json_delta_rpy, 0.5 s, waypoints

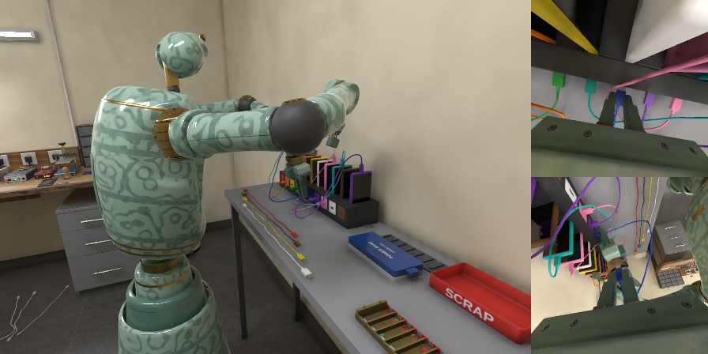R 475 -159 256, 0 74 -67, -100 0 0, 11. L 519 -27 52, 21 0 -98, 0 -100 0, 15. Base. Camera 35 -956 406, 33 91 -26, 93 -35 -4

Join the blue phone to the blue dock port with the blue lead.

{"right": {"position": {"x": 0.1, "y": -0.1, "z": -0.1}, "rotation": {"roll": 0.0, "pitch": 0.1, "yaw": 0.0}, "grip": 0.00}, "left": {"position": {"x": 11.1, "y": 0.1, "z": -1.1}, "rotation": {"roll": 0.0, "pitch": -0.7, "yaw": 0.0}, "grip": 0.00}}
